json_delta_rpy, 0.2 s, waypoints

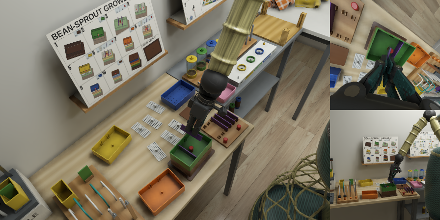R 629 -4 962, 26 21 -94, 26 93 27, 3. Base. Camera 519 550 1767, 23 -59 -77, -96 -26 -8

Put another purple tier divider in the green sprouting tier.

{"arm": {"position": {"x": -6.3, "y": 13.3, "z": -7.3}, "rotation": {"roll": -9.1, "pitch": 10.2, "yaw": -7.1}, "grip": 0.00}, "base": {"forward": 0.5, "left": 0.0, "turn_left": 0.0}}
